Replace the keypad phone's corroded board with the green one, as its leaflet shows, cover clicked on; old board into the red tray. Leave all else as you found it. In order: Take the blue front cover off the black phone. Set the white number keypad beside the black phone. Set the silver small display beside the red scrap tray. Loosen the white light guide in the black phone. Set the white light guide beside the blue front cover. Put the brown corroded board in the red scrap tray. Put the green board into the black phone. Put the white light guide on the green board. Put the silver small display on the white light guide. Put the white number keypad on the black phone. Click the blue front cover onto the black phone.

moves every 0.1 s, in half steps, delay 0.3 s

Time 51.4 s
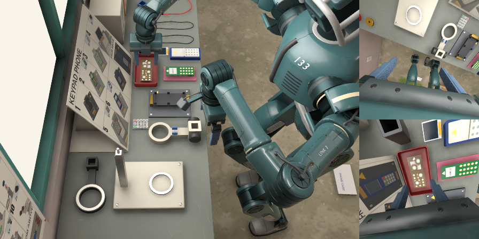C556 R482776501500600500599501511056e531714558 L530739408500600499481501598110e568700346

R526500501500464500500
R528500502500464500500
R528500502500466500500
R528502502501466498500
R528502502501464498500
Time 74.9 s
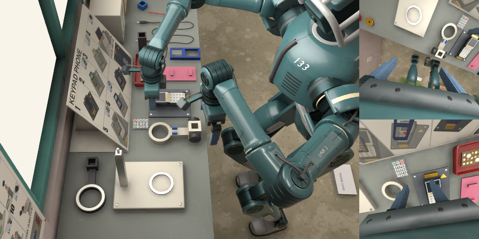C556 R485779454501600500495500600053e519717517 L530739408500600499481501598110e568701346

R491538491498500504500
R498522499
hold
hold
hold
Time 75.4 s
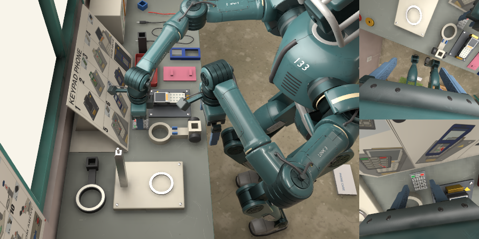C556 R478789444500600500495500600053e519723507 L530739408500600499481501598110e568701346

R499508502
R499518502500502500500
R500522500
R500518500
R500512500
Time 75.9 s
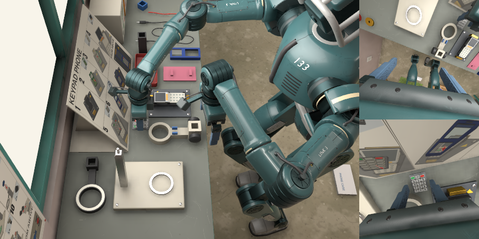C556 R478792445500600500496500600053e519724507 L530739408500600499481501598110e568701346

R500506500
hold
R500500500500500500495
hold
R500500500500500500495
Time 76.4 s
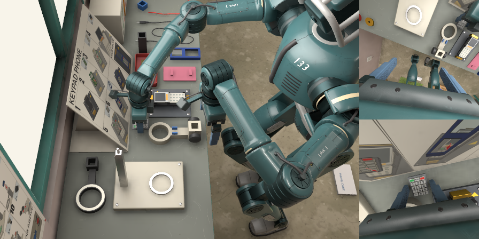C556 R478794445500600500496500600053e519726506 L530739408500600499481501598110e568701346

hold
R500500500500500500495
hold
R500498500500500500495
R500484500
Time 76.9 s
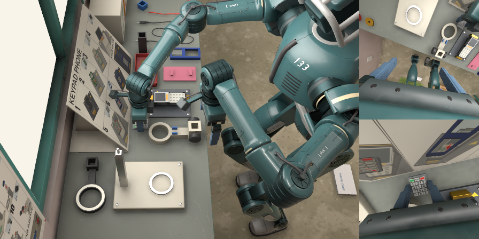C556 R478794445500600500496500600043e519726506 L530739408500600499481501598110e568701346

R502464501
R508438506
R519426515502500501500
R542444533
R567472551504500502500
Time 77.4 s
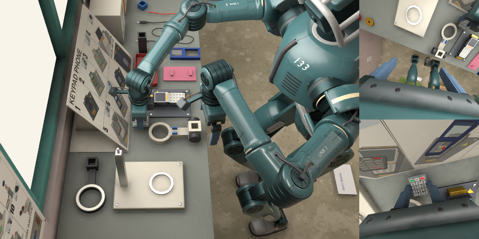C556 R479787445499600500496500600042e519722508 L530739408500600499481501598110e568701346

R579492563
R581498564504500500500
R583502564506500501500
R580504561506500501500
R558514546
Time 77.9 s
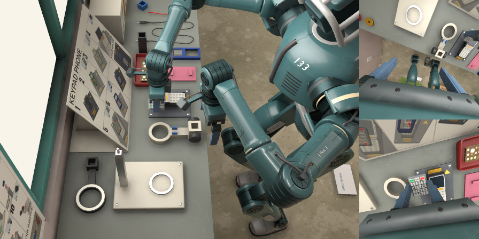C556 R498779460497600503496497600042e520716528 L530739408500600499481501598110e568701346

R535524529503500499500
R516520512e503500512
hold
hold
R500502500500500500500
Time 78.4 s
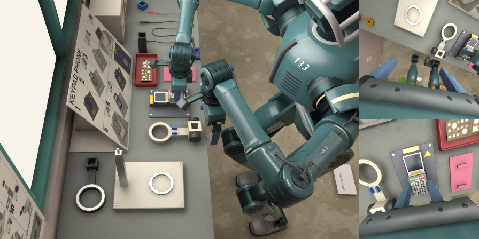C556 R509782469496600505496495600042e523716539 L530739408500600499481501598110e568700346

R500502500
R500506500
R500512500500502500500
R500512500
R500508500
